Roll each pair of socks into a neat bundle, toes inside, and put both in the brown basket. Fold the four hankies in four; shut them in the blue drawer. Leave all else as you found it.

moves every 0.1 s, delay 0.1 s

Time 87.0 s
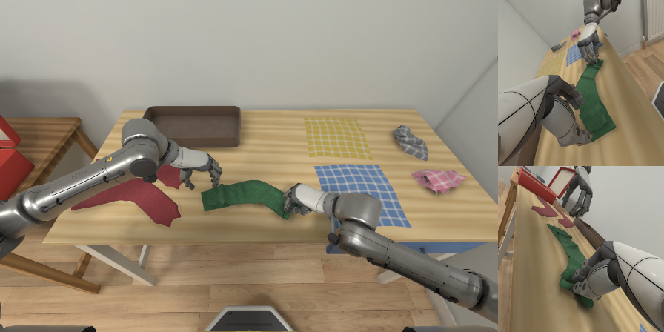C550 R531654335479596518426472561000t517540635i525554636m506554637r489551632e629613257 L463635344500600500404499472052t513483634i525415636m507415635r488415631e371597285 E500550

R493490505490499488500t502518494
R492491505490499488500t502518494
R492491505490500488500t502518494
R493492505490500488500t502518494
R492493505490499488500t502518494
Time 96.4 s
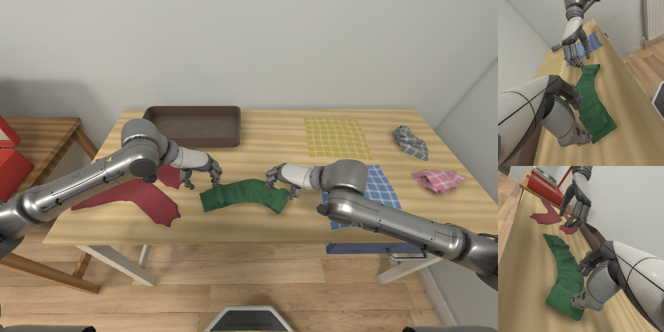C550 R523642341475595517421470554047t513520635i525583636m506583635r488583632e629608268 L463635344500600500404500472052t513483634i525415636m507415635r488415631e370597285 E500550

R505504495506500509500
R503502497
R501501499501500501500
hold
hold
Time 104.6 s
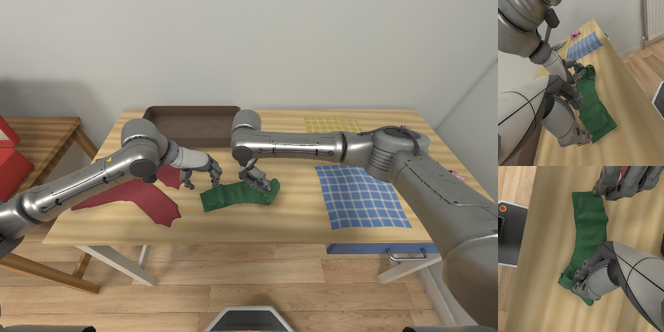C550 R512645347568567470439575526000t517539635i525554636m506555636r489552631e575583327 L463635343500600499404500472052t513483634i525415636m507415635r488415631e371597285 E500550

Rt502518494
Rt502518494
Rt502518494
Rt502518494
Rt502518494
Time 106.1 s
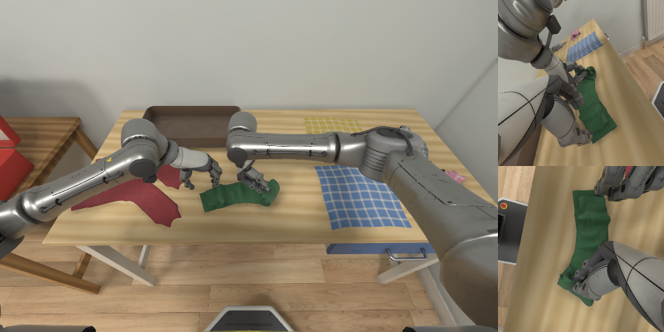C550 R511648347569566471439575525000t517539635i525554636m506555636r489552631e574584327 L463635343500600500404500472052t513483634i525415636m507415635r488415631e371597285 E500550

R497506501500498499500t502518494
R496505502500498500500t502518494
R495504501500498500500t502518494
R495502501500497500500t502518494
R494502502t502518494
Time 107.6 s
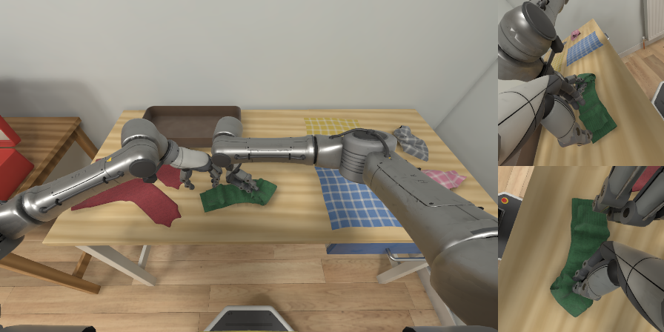C550 R502653351571567480435574518000t517539635i525554636m506555636r489552631e564585327 L463635343500600500404500472052t513483634i525415636m507415635r488415631e371597285 E500550

Rt502518494
Rt502518494
Rt502518494
Rt502518494
Rt502518494
Rt502518494
Rt502518494
Rt502518494
Rt502518494
Rt502518494
Rt502518494
Rt502518494
Rt502518494
Rt502518494
Rt502518494
Rt502518494
Rt502518494
Rt502518494
Rt502518494
Rt502518494
Rt502518494
Rt502518494
Rt502518494
Rt502518494
Rt502518494
Rt502518494
Rt502518494
Rt502518494
Rt502518494
Rt502518494
Rt502518494
Rt502518494
Rt502518494
Rt502518494
Rt502518494
Rt501512496i499496498m500499498r500504501
Rt500503498i500508501m501506499r500509500
Rt500497499i500508499m501510500r500512501
Rt499496500i500509499m500510501r500509500
Rt499495500i500511498r500507500
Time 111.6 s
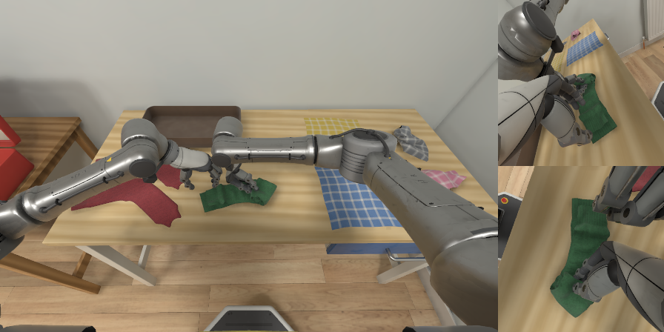C550 R502653351571567480435574518008t516538634i525560635m507564635r488563632e564585327 L463635343500600500404500472052t513483634i525415636m507415635r488415631e371597285 E500550

Ri500506500m500502500
Rt500499500r500502500
hold
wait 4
R500499499 L499499498
R499499500 L496499498
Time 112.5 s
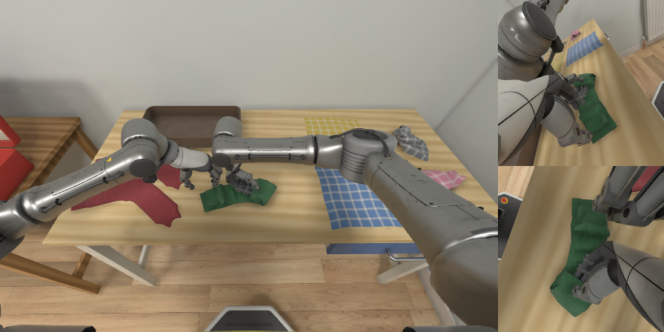C550 R502653351571567480435574518015t516535634i525566635m507565635r488566631e563585327 L463635343500600500404500472052t513483634i525415636m507415635r488415631e371597285 E500550

R498498500500500501500m500501500 L493498498
R497498500501500502500 L492497497
R497498500 L491498497
R497498500500500501500 L491498497
R497498500500500502500 L491498498
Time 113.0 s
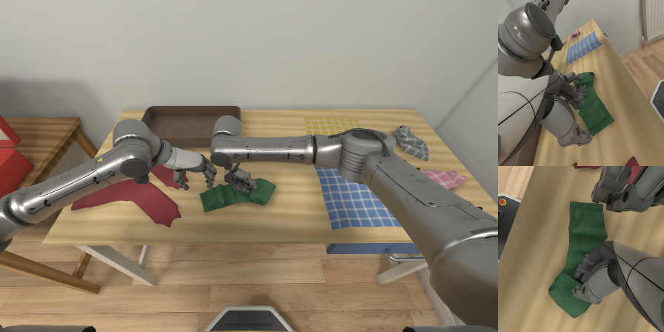C550 R500652352570569481434573518015t516535634i525566635m507566635r488566631e562585327 L458635342500600500404500472052t513483634i525415636m507415635r488415631e367595282 E500550

R497498500 L491498498
R498498500501500501500m500499500 L491498497
R497498500501500502500 L491497497
R497498500 L491497497
R498499500 L491498497
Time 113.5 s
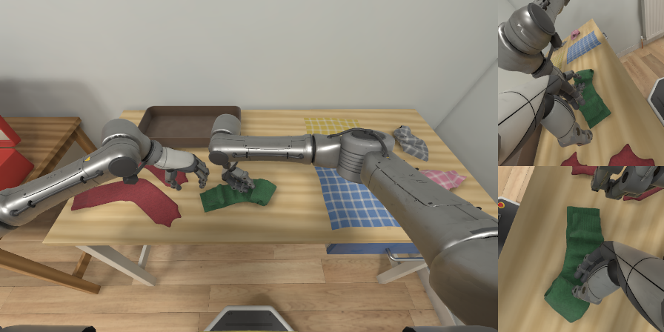C550 R498652353568571481432571519015t516535634i525566635m507565635r488566631e562585327 L453634341500600500404500472052t513483634i525415636m507415635r488415631e364592278 E500550

R498499500501500501500 L493499498
L496499498
R500499499500500501500
L501498499
hold
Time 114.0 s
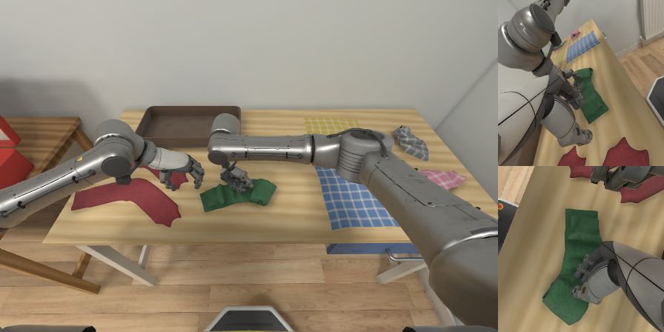C550 R497652353567572481431570519015t516535634i525566635m507565635r488566631e562585327 L450634341500600500404500472052t513483634i525415636m507415635r488415631e362590277 E500550

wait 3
R502499499 L502499499
hold
hold
R501498499m500501500
R499494499501500502500t499497500i500504500m500504500r500504500 L495499499
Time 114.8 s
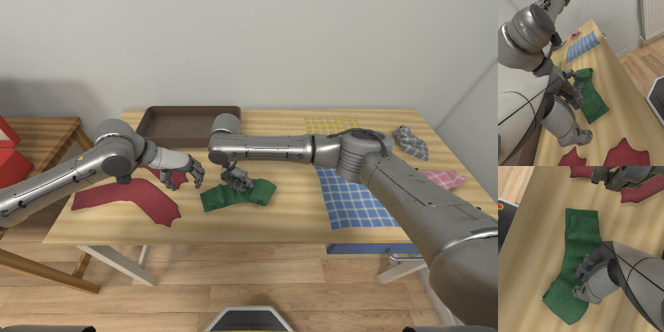C550 R497652353567572481431570519015t516535634i525566635m507565635r488566631e562585327 L451633341500600500404500472052t513483634i525415636m507415635r488415631e362590277 E500550

R498490499501500504500t499493500i500507500m500508500r500507500e505494502 L489499499
R498485499502500507500t498490500i500510500m500510500r500510500 L482499498501500500500
R498481499503500510500t498489500i500511500m500511500r500511500 L477499498
R502483499504501513500t499492500i500509500m500508500r500509500 L478499498
R507486498504501515500i500505500m500505500 L482499499
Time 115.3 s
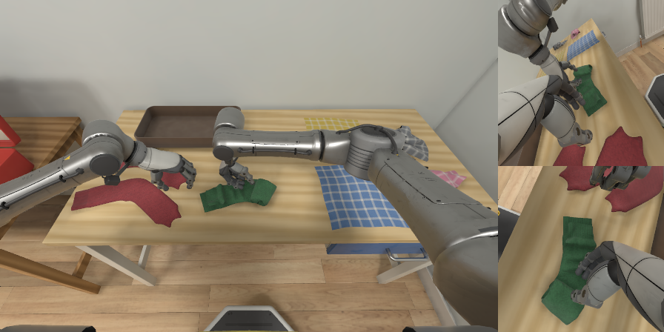C550 R496645353557580485423559522038t514524634i525578635m507578635r488579631e571583327 L442633341500600500404500472052t513483634i525415636m507415635r488415631e357585271 E500550

R513488496504501517500 L486499499
R518491495504501517500 L488499500
R521492494505501517500 L490499499500501501500
R522493493505501517500 L491499499
R521495493505501517500 L491499499
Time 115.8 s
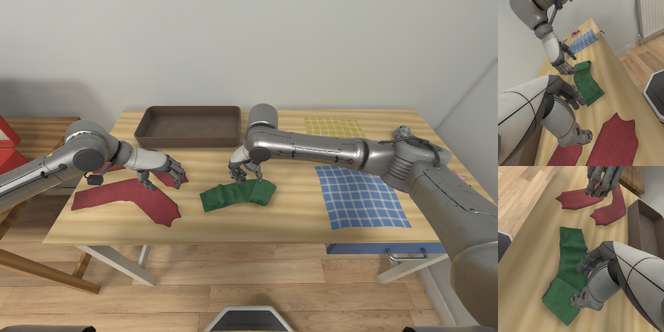C550 R502640352529595492409530527044t514521634i525581635m507581635r488582631e595589317 L434633341500600501404500472052t513483634i525415636m507415635r488415631e354582268 E500550

R519497494505502517500 L491499499
R516499495505502517500 L490499499
R514500495505501517500 L490499499
R513500496505501517500 L490499499
R512501496505501517500 L491499499
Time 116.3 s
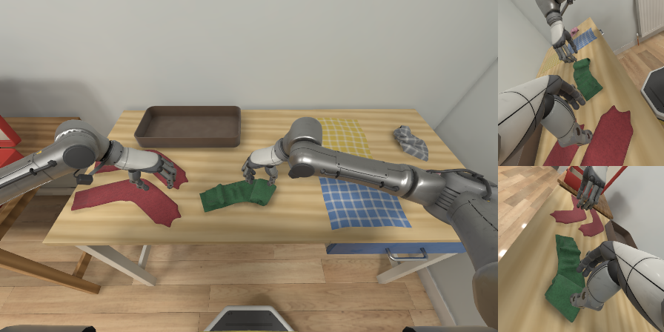C550 R509639350497600501405497531044t514521634i525581635m507581635r488582631e614597300 L428633341500600501404500472052t513483634i525415636m507415635r488415631e352579265 E500550

R511502496505501516500 L490499499
R511502496505501517500 L490499499
R510503497506501517500 L490499499
R508504497506501516500 L491499499
R506504498504501513500 L493499499
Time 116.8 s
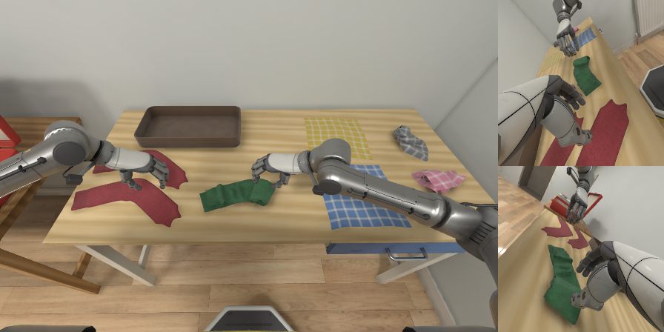C550 R513640349467594512411465530044t514521634i525581635m507581635r488582631e624603284 L422633341500600501404500472052t513483634i525415636m507415635r488415631e351576263 E500550

R504503498503501510500 L494500499
hold
R501500499
R500500499500500501500
hold
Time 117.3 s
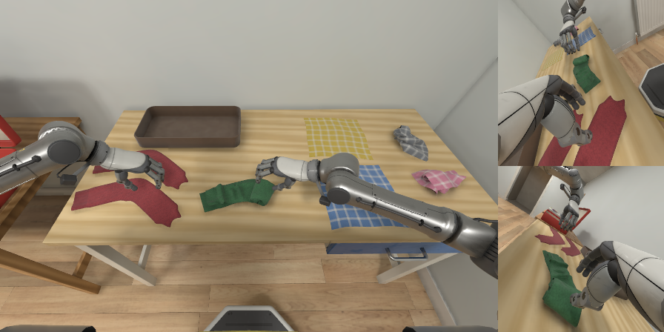C550 R514641349456588516417453530044t514521634i525581635m507581635r488582631e626604280 L420634341500600501404500472052t513483634i525415636m507415635r488415631e350576262 E500550

R501499499
R501499499t500501500i500498500m500499500r500498500
R502502498
R504505497501501501500i500499500
R506509497501502502500m500499500
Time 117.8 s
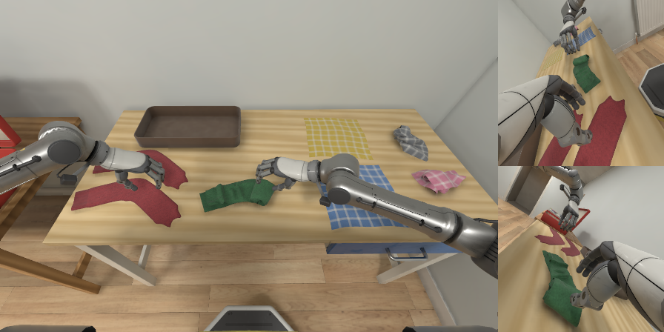C550 R515642348455588516417452530042t514522634i525579635m507580635r488581631e627604279 L420634341499600500404500472052t513483634i525415636m507415635r488415631e350576262 E500550

R507512497501503503500
R506514497502504504500
R504514497502503504500
R502514498501502503500
R501514499501502501500
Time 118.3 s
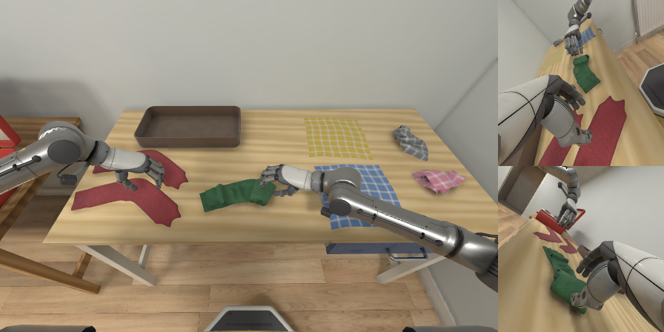C550 R517649348451585521422447533042t514522634i525580635m507580635r488580631e627608273 L420634341499600501404500472052t513483634i525415636m507415635r488415631e350576262 E500550

R500512499
R499507499
R499503499
hold
hold
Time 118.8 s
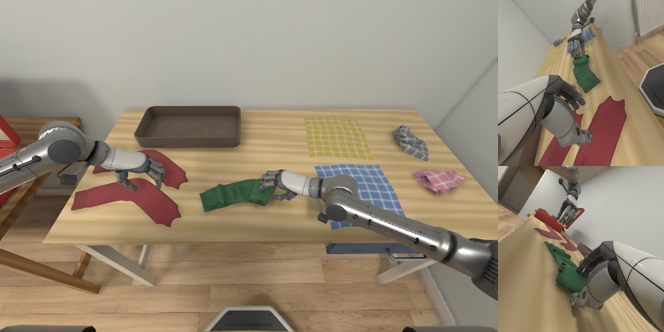C550 R517653348451584522423446533042t514522634i525580635m507580635r488580631e626610272 L420634341499600500404500472052t513483634i525415636m507415635r488415631e350576262 E500550

R501499499
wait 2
R500500499t500502500i500499500m500499500r500498500
R500501499t501506500i500495500m500495500r500495500
Rr500495500
R501501499t501505500i500495500m500495500r500495500
R500501499t501505500i500495500m500495500r500495500
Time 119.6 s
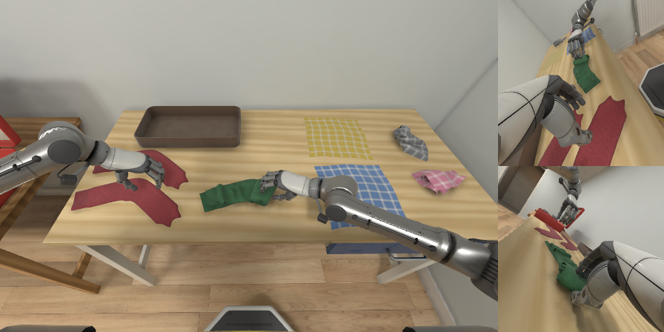C550 R517654348451584522423446533032t515527634i525575635m507575635r488575631e626610272 L420634341499600500404500472052t513483634i525415636m507415635r488415631e350576262 E500550

R500501499t501505500i500495500m500495500r500495500
R500501499t501505500i500495500m500495500r500495500
Rt501505500i500495500m500495500r500495500
R500501499t501505500i500495500m500495500r500495500
Rt501505500i500495500m500495500r500495500
